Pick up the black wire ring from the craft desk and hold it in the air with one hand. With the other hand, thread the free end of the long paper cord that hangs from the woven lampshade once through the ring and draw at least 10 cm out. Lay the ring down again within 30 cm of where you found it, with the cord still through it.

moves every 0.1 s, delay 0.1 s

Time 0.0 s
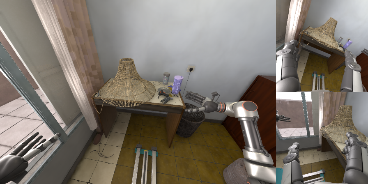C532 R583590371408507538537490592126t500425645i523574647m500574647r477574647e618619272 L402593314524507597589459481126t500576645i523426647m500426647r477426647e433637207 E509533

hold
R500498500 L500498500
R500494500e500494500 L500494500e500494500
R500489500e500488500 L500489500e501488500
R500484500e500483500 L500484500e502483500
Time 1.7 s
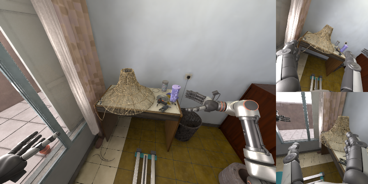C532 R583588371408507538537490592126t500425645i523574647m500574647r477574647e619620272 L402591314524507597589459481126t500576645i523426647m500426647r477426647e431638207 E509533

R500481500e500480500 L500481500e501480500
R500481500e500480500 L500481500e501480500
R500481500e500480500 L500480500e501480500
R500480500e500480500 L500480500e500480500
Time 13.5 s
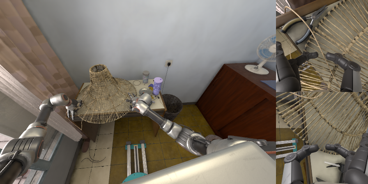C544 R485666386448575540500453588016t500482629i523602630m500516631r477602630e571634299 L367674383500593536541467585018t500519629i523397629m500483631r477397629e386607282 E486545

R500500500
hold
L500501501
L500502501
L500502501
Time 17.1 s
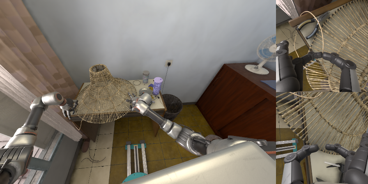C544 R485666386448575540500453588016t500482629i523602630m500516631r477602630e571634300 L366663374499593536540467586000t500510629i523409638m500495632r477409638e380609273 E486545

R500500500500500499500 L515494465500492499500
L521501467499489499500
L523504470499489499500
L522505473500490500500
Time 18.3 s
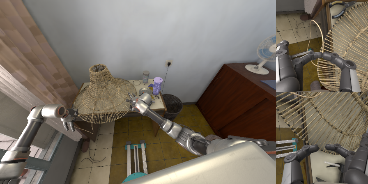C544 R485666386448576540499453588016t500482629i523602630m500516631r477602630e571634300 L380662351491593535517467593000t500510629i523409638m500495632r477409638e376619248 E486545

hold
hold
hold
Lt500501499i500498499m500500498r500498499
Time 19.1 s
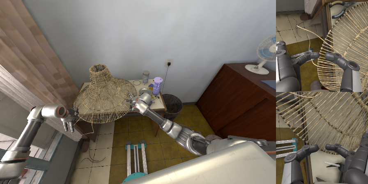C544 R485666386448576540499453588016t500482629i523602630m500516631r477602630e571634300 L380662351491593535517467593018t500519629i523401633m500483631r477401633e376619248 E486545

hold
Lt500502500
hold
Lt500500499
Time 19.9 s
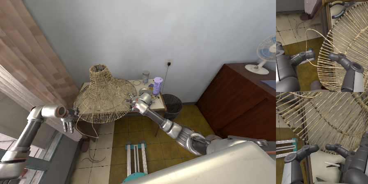C544 R485666386448576540499453588016t500482629i523602630m500516631r477602630e571634300 L380662351491593535517467593034t500527629i523397629m500475631r477397629e376619248 E486545

L501498499
L505487497
L512474496
R500500500 L525471501501503502500
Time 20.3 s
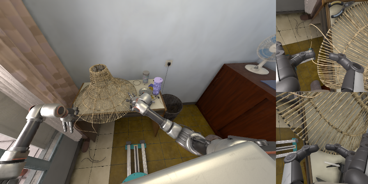C544 R485666386448576540499453588016t500482629i523602630m500516631r477602630e571634300 L381658350491593535517467593034t500527629i523397629m500475631r477397629e376619248 E486545

L538476509502507504500
L546484516502510505500e514504522
L549491519502511505500e519506525
L550493519503510506500e515500526
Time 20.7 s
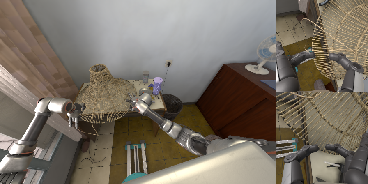C544 R485666386448576540499453588016t500482629i523602630m500516631r477602630e571634300 L398649354489592538529466589034t500527629i523397629m500475631r477397629e378619254 E486545

L549493519503510506500e510494528
L549493520503511505500e510491531
L549494522503510505500e511489533
L546497526502508504500e513485537
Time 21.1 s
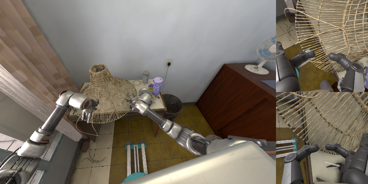C544 R485666386448576540499453588016t500482629i523602630m500516631r477602630e571634300 L420647363488589544546465582034t500527629i523397629m500475631r477397629e384617267 E486545

L542499530501506502500e517483539
L536501533501503501500e517478539
L531503533e518478537
L525503529e518482530
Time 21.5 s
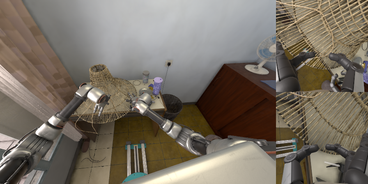C544 R485666386448576540499453588016t500482629i523602630m500516631r477602630e571634300 L438647376487587547553466578034t500527629i523397629m500475631r477397629e391609283 E486545

L519502523e515485523
L510500513e508490513
L503500504
hold
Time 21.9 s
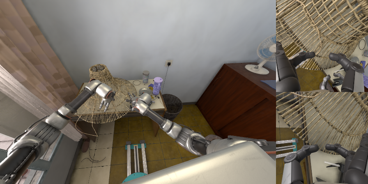C544 R485666386448576540499453588016t500482629i523602630m500516631r477602630e571634300 L445647384487587547552466578034t500527629i523397629m500475631r477397629e397602294 E486545

hold
hold
hold
hold
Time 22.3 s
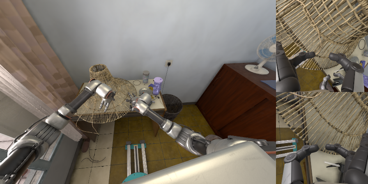C544 R485666386448576540499453588016t500482629i523602630m500516631r477602630e571634300 L445647385488587547552465578034t500527629i523397629m500475631r477397629e397602294 E486545

hold
hold
hold
hold
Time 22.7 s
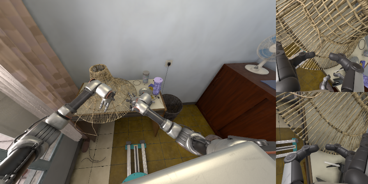C544 R485666386448576540499453588016t500482629i523602630m500516631r477602630e571634300 L445647385488587547552465578034t500527629i523397629m500475631r477397629e397603294 E486545

hold
hold
hold
hold
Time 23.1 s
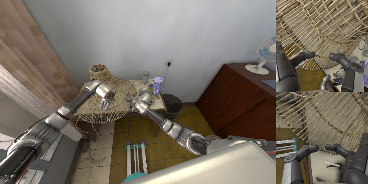C544 R485666386448576540499453588016t500482629i523602630m500516631r477602630e571634300 L445647384488587547552465578034t500527629i523397629m500475631r477397629e397603294 E486545

hold
hold
R498508503 L494505504t500499501m500501500
R495516507 L488510508t500495501m500505500
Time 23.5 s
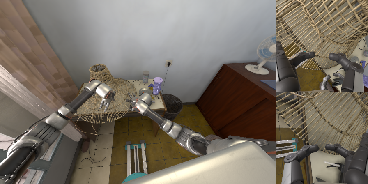C544 R485666386448576540499453588016t500482629i523602630m500516631r477602630e571634300 L444647385488587547553465578034t500527629i523397629m500475631r477397629e397603294 E486545

R493519509 L485513510500501500500t500495500
R493519509 L486514511m500505500
R494517507 L491514509t500497500m500505500
R496513505 L496512507t500497500
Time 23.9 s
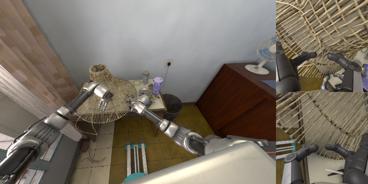C544 R482675390448576540499453588016t500482629i523602630m500516631r477602630e567634301 L439653389488588547553466577025t500522629i523397629m500480631r477397629e397603293 E486545

R498507503 L499507504
Lt500501500m500502499
R499505501 Lt500500499i500502502m500503498r500502502
Rt500498502 Lt500499499i500504504r500504504
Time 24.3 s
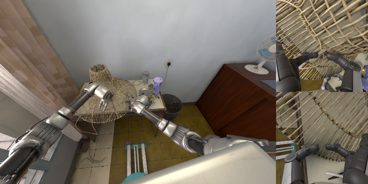C544 R481676391448576540499453588014t500484628i523602630m500516631r477602630e565633303 L438656391488587547553465577020t500520629i523397629m500483631r477397629e398603294 E486545

Rt500497502 Li500505504r500505504
Rt500497503 Lt500498500i500499499m500498501r500499499
Rt500496503
Lt500499501
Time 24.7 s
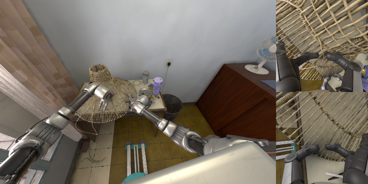C544 R481676391448576540499453588014t500484628i523602630m500516631r477602630e565633302 L438656391488587547553465577017t500519628i523400632m500485630r477400632e398603294 E486545

Rt500495503 Li500498498r500498498
hold
Rt500494503
Rt500494504
Rt500494504 L499502502
Rt500494504 L499503502
Rt500493504 L499503502
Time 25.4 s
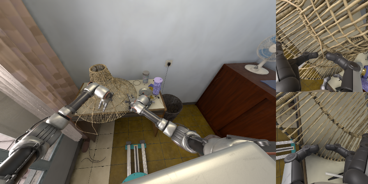C544 R481676391448576540499453588015t500484628i523602630m500516631r477602630e565633302 L438656391488587547553465577018t500519629i523398629m500483630r477398629e398603294 E486545

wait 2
Lt500498500m500502500
Rt500493504 Lt500496500m500505500
hold
Rt500493504 Lt500496500m500505500
Lt500497501m500505501
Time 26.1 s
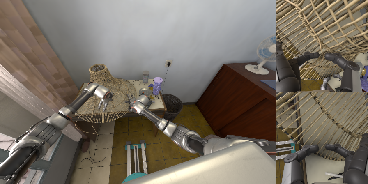C544 R481676391448576540499453588015t500483629i523602630m500516631r477602630e565633302 L438656391488587547553465577011t500516628i523398629m500487630r477398629e398603294 E486545

Rt500493504 L500501501t500497501
Lt500502500m500504500
Rt500493504 Lm500505500
Lt500499499i500502502m500503498r500502502
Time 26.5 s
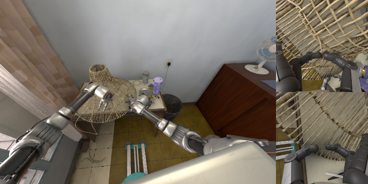C544 R481676391448576540499453588016t500483629i523602630m500516631r477602630e565633302 L438656391488587547553465577004t500513629i523398629m500491631r477398629e398603294 E486545

Li500505504m500502498r500505504
Rt500493504 Lt500497499i500506505m500502498r500506505
Lt500497500i500506505r500506505
Lt500498500i500506504r500506504
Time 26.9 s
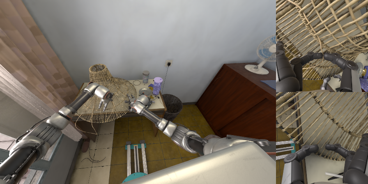C544 R481676391448576540499453588016t500482629i523602630m500516631r477602630e565633302 L438656391488587547553465577000t500513628i523401632m500495629r477401632e398603294 E486545

Li500506504r500506504
Lm500501500
Lt500498499
Li500501501r500501501
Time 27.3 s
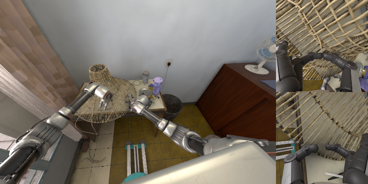C544 R481676391448576540499453588016t500482629i523602630m500516631r477602630e565633302 L438656391488587547553465577000t500512628i523408637m500495629r477408637e398603294 E486545

hold
hold
hold
R500503500 L502495496
R500502500 L505490491499499500500
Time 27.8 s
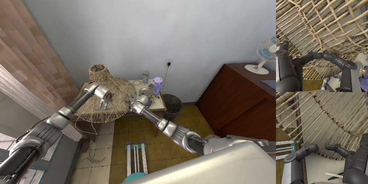C544 R481676391448576540499453588017t500482629i523602630m500516631r477602630e565633302 L438656391488587547553466577000t500511628i523409638m500495629r477409638e398603294 E486545

Rt500495503 L509488487t500499500
L512489484
L513490482t500499500m500502500
Rt500496502 L513490482
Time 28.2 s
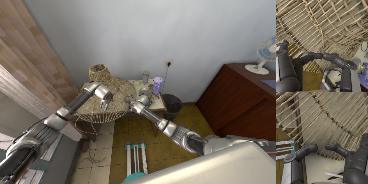C544 R481676391448576540499453588018t500481630i523602630m500516631r477602630e565633302 L442651384488588547553466578000t500511628i523409638m500495629r477409638e396603293 E486545

Rt500497502 L511491484
L509493486t500498500m500502499
L506496492
Rt500498502
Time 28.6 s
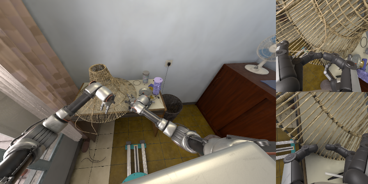C544 R481676391448575540499453588018t500481630i523602630m500516631r477602630e565633302 L447647377488588547553466578000t500510629i523409638m500496630r477409638e395604291 E486545

Lt500498499
hold
Rt500499501 L499501502
L497503506501500499500t500501500i500497498m500499500r500497498
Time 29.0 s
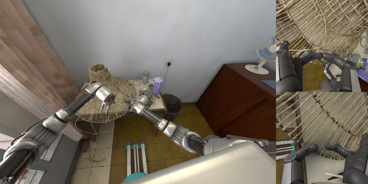C544 R481676391448576540499453588017t500481630i523602630m500516631r477602630e565633302 L447647377488588546553466578000t500510629i523409638m500495630r477409638e395604291 E486545

L494506510502501499500t500505500i500492494m500492500r500492494
L491508513502501499500t500508501i500489492m500488500r500489492
Rt500499501 L489509516503501499500t500508500i500491493r500491493
L489510517503501499500
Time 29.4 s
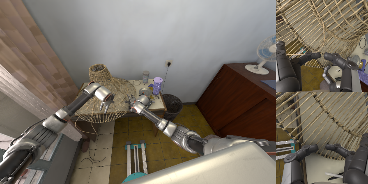C544 R481676391448576540499453588017t500482630i523602630m500516631r477602630e565633302 L444649381489587548553464577006t500513629i523402633m500490630r477402633e395604291 E486545

L489511516503501499500t500503500
L491511514502501499500
Rt500499500 L493511512501501499500
L495510509
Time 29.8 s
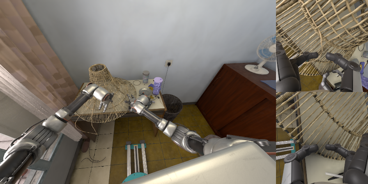C544 R481676391448576540499453588017t500482630i523602630m500516631r477602630e565633302 L440654388491585552553460575018t500519629i523397629m500483630r477397629e395604291 E486545

L496509506501500500500
L498505503
L499502501
Rt500499501
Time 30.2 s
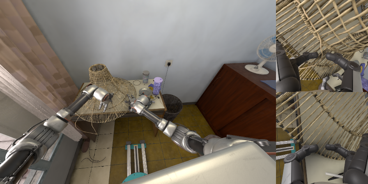C544 R481677391448576540499453588017t500482629i523602630m500516631r477602630e565633302 L438657391492585553553459574018t500519629i523397629m500483630r477397629e396605291 E486545

hold
hold
L500502501
Rt500500501 L499503502
Rt500500501
Rt500501500 L499502501
Rt500500499
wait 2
L499503501
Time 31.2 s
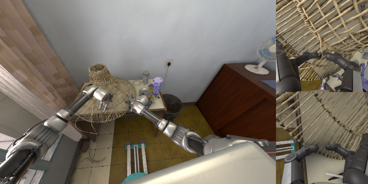C544 R481677391448576540499453588016t500482629i523602630m500516631r477602630e565634302 L438657391492585553553459574017t500518628i523397629m500483630r477397629e396605291 E486545

L499503502t500501502
hold
L499503501
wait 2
Lt500496501m500504501
hold
Lt500496500m500505500
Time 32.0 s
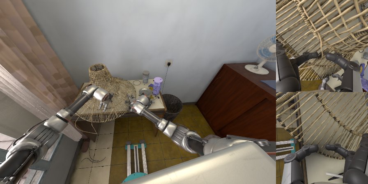C544 R481677391448576540499453588016t500482629i523602630m500516631r477602630e565634302 L438657392492584553553459574017t500518629i523397629m500484630r477397629e396605292 E486545

Lt500497500m500505500
Lt500497500m500505500
Lm500505500
Lt500497500m500505500
Lt500496500m500505500
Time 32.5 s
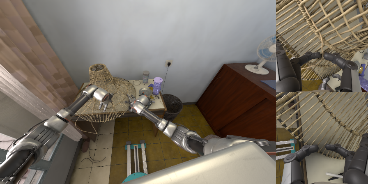C544 R481677391448576540499453588016t500482629i523602630m500516631r477602630e565634302 L438658392492585553553459574006t500513629i523397629m500489630r477397629e396605292 E486545

Lt500496500m500505500
Lt500498500m500505500
Lt500501499m500505500
Lt500501499m500505500
Lm500505500
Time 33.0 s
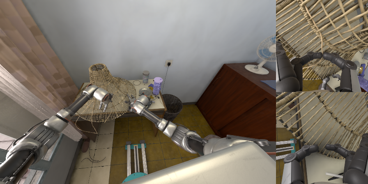C544 R481677391448576540499453588016t500482629i523602630m500516631r477602630e565634302 L438658392492585553553459574000t500511630i523397629m500494631r477397629e396605292 E486545

Lt500498499m500501499
Lt500496498i500503502m500503498r500503502
Li500505504r500505504
Li500505504r500505504
Li500506505r500506505
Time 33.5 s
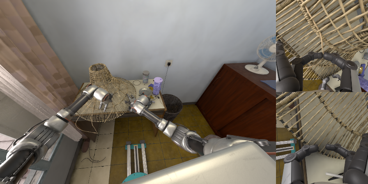C544 R481677391448576540499453588016t500482629i523602630m500516631r477602630e565634302 L438658392492585553553459574000t500512629i523401632m500496630r477401632e396605291 E486545

Li500506505r500506505
R500501500 L502497497i500506504r500506504
R500502500 L505490491i500503502r500503502
R500502500 L508484484t500497499i500502501e495502495
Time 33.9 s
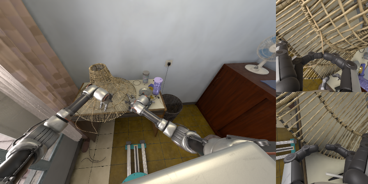C544 R481677391448576540499453588016t500482629i523602630m500516631r477602630e565634302 L439657391492585552553459574000t500511629i523407637m500496630r477408637e396605291 E486545

R500502500 L511481479i500501501r500501501
L513481478i500502501r500502501
Rt500500501 L511482480t500497499i500503502m500504498r500503502
L508488486499500500500t500497498i500504502m500505497r500503502
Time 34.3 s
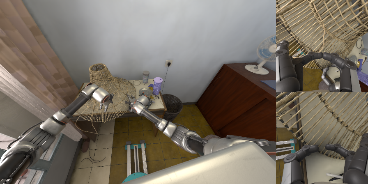C544 R481678391448576540499453588016t500483628i523602630m500516631r477602630e565634302 L443649382492584553553459574000t500510629i523409638m500496630r477409638e393605289 E486545

L504495494i500506503r500505503
Lt500496498i500507504m500506497r500506503
Rt500499501 Li500506503r500506503
Li500506503r500506503
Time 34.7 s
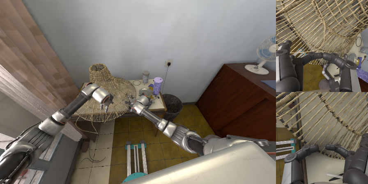C544 R481678391448576540499453588015t500483628i523602630m500516631r477602630e565634302 L444647379492585552553460574000t500510629i523416642m500497630r477415642e392605288 E486545

L497501503501499501500t500497498i500501501m500504497r500502501
L494504508503498503500t500501499i500491495m500498498r500492496
Rt500498502 L492506512504497505500t500505500i500486492m500492500r500486492
L489508514506496506500t500506501i500482487m500490501r500487491e501493507
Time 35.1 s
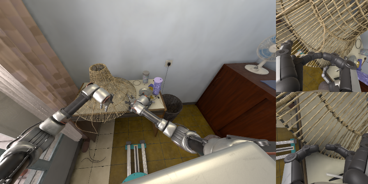C544 R481678391448576540499453588015t500483628i523602630m500516631r477602630e565634302 L443648381488583554553459574000t500510628i523414641m500495630r477414641e392605289 E486545

L487509515507495507500i500486490r500490492e499488509
L487509516506495507500r500495496e501488510
L489509515505496506500t500501500m500499500e503489510
Rt500498501 L490510514504498504500e503489510
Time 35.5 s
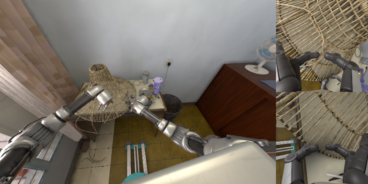C544 R481678391448576540499453588016t500483629i523602630m500516631r477602630e565634302 L437651388476576560552458574011t500515629i523398629m500486631r477404635e393601292 E486545

L492510512502499503500r500496496e502490508
L495509509501499501500r500496496e503493507
L497507506e502496504
Lt500499500
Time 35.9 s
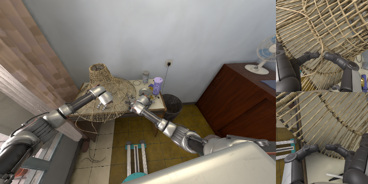C544 R481678391448576540499453588016t500483629i523602630m500516631r477602630e565634302 L434655393472573562552457574011t500515629i523397629m500486631r477402633e394597296 E486545

Lr500494495
Rt500498501
Lr500494495
Lr500498498
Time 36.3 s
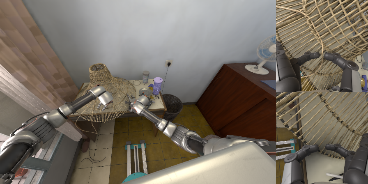C544 R481678391448576540499453588016t500483629i523602630m500516631r477602630e565634302 L434656393472573562552457574010t500515629i523397629m500487630r477398630e394597296 E486545

L500501501e500496503
Rt500497501 Le499494503
hold
hold
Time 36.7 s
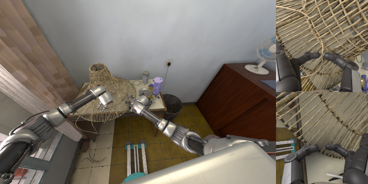C544 R481678391448576540499453588016t500482629i523602630m500516631r477602630e565634302 L434656393472573562552457574010t500514629i523397629m500487630r477397629e394595297 E486545

L500501501499499501500t500498500m500502501
L500501501498499501500t500495500m500504500e504494506
Rt500498501 Lm500505500e501493505
Lt500496500m500505500
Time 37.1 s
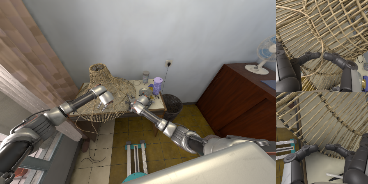C544 R481678391448576540499453588016t500482629i523602630m500516631r477602630e565634302 L434656393471574561552458575007t500513629i523397629m500489630r477397629e395594298 E486545

L499501501t500496500m500505500
hold
Lt500496500m500505500
Lt500496500m500505500
Lt500500499m500502499
Lt500498498i500502502m500504497r500504503
Li500504503m500505497r500506505
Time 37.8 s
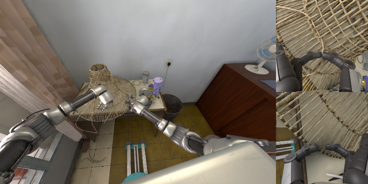C544 R481678391448576540499453588016t500482629i523602630m500516631r477602630e565634302 L434656394471574561552459575000t500509630i523397629m500493632r477397629e395593299 E486545

Li500505504r500506505
Rt500499502 Li500504503r500505504
Li500506504r500506504
Li500506505r500505504
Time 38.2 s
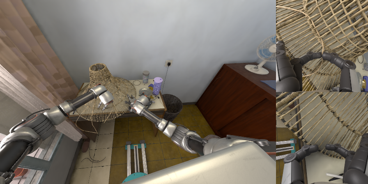C544 R481678391448576540499453588016t500482629i523602630m500516631r477602630e565634302 L434656394471574561552459575000t500509629i523402633m500493631r477403634e395593299 E486545

Lt500497498i500506504m500506497r500505503
L500500500t500496498i500507504r500506504
Lt500497499i500503502m500504498r500506504e499495503
L501499499500500500500i500502501
